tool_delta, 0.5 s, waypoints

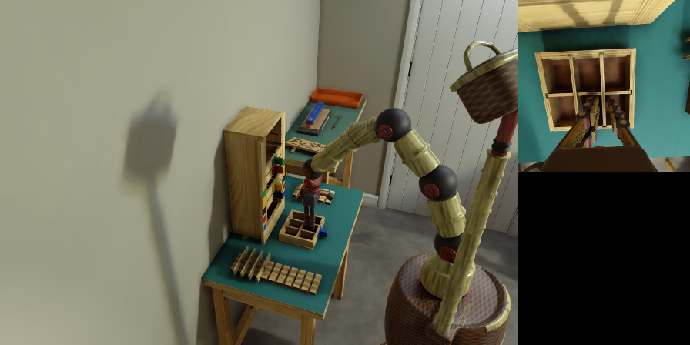R 186 1234 1410, 0 100 -1, 39 0 92, 19. Base. Camera 1268, -2 56 82, 100 3 0

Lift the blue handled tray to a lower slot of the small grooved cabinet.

R500500479500500500499 B500500500
